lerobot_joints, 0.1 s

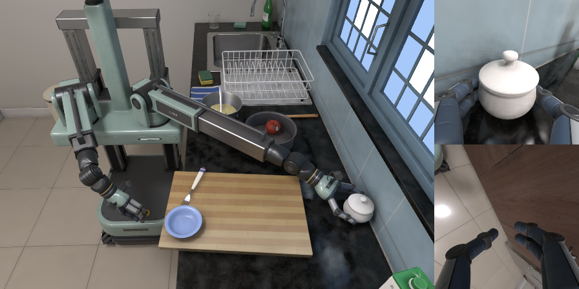R joints -23 84 47 30 -61 -56, 527 151 712, 20 57 -80, 29 75 60, 27, tips 0 -23 145, 12 21 147, -12 21 147. L joints 52 89 275 1 -17 89, 622 903 873, 59 75 -30, 79 -62 0, 78, tips 0 50 145, 12 -46 146, -12 -44 146. Torso joints 443. Camera 1163 439 1689, -73 2 -69, 3 100 -1
{"right_j1.pos": -23.1, "right_j2.pos": 84.4, "right_j3.pos": 46.7, "right_j4.pos": 30.4, "right_j5.pos": -60.9, "right_j6.pos": -55.6, "right_grip.pos": 21, "right_thumb_x.pos": 0.0, "right_thumb_y.pos": -22.6, "right_thumb_z.pos": 145.3, "right_index_x.pos": 11.5, "right_index_y.pos": 21.0, "right_index_z.pos": 146.5, "right_middle_x.pos": -11.5, "right_middle_y.pos": 21.3, "right_middle_z.pos": 146.6, "left_j1.pos": 52.1, "left_j2.pos": 89.5, "left_j3.pos": 275.3, "left_j4.pos": 0.8, "left_j5.pos": -16.6, "left_j6.pos": 89.0, "left_grip.pos": 62, "left_thumb_x.pos": 0.0, "left_thumb_y.pos": 50.4, "left_thumb_z.pos": 145.2, "left_index_x.pos": 11.5, "left_index_y.pos": -45.6, "left_index_z.pos": 146.3, "left_middle_x.pos": -11.5, "left_middle_y.pos": -44.4, "left_middle_z.pos": 146.5, "t1.pos": 443.4}

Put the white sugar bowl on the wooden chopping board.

{"right_j1.pos": -23.1, "right_j2.pos": 84.3, "right_j3.pos": 46.6, "right_j4.pos": 30.4, "right_j5.pos": -60.9, "right_j6.pos": -55.6, "right_grip.pos": 21, "right_thumb_x.pos": 0.0, "right_thumb_y.pos": -22.6, "right_thumb_z.pos": 145.1, "right_index_x.pos": 11.5, "right_index_y.pos": 20.8, "right_index_z.pos": 146.5, "right_middle_x.pos": -11.5, "right_middle_y.pos": 21.4, "right_middle_z.pos": 146.6, "left_j1.pos": 51.1, "left_j2.pos": 92.3, "left_j3.pos": 262.0, "left_j4.pos": -1.3, "left_j5.pos": -19.5, "left_j6.pos": 91.2, "left_grip.pos": 50, "left_thumb_x.pos": 0.0, "left_thumb_y.pos": 11.9, "left_thumb_z.pos": 138.2, "left_index_x.pos": 11.5, "left_index_y.pos": -15.7, "left_index_z.pos": 141.4, "left_middle_x.pos": -11.5, "left_middle_y.pos": -15.0, "left_middle_z.pos": 141.6, "t1.pos": 443.5}
